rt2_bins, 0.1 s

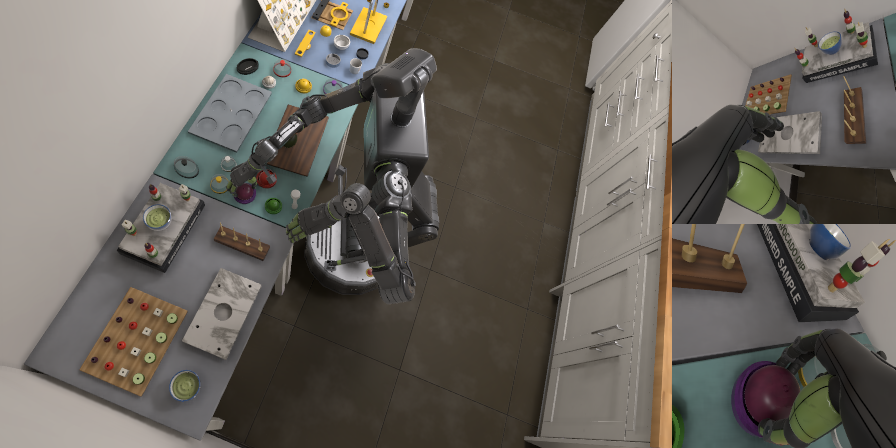R 538 76 38, -1 1 -100, 91 42 -1, 58, tips 15 8 124, 24 81 125, 6 81 125, -10 43 56, -22 42 51. L 293 369 386, 0 -1 -100, -98 -19 0, 96, tips 15 12 123, 21 -106 124, 4 -106 125, -13 -107 122, -28 -104 102. Base. Camera 354 901 1593, -10 -41 -91, -99 -2 12

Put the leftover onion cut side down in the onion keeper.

0 128 128 128 128 128 128 141 128 128 128 128 128 128 128 128 128 128 128 128 128 128 128 128 128 128 128 128 128 0 128 128 128 128 128 128 128 128 128 128 128 128 128 128 128 128 128 128
